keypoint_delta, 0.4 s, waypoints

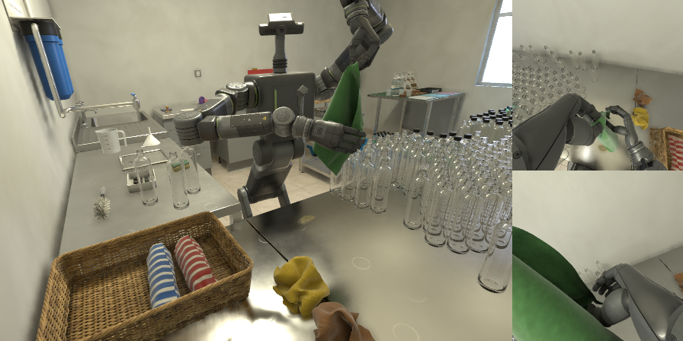R 290 222 787, 91 30 27, 30 -5 -95, 25, tips 15 27 124, 21 67 125, 4 68 125, -13 67 122, -27 70 110. L 276 31 838, -50 84 -20, -82 -39 41, 0, tips 16 -49 121, 22 -57 127, 5 -51 125, -13 -48 122, -28 -50 110. Base. Camera 604, -2 38 93, 100 4 0

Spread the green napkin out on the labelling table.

R499501500503499489497500510t501509499i500494499m500496500r500495500l500494500 L500500500t503479489i497519492m500506496r500500500l500499500 B500500500
